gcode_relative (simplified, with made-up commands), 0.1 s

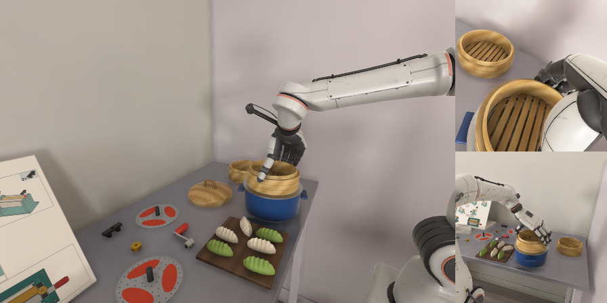R 525 -9 149, 24 8 -97, 23 -97 -2, 136, tips 22 -32 165, 30 160 170, 6 161 172, -18 157 169, -40 150 143. Base. Camera 165 603 428, 65 -70 -29, -73 -68 0

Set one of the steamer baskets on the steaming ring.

G91 G1 X0.6 Y0.8 Z-1.0
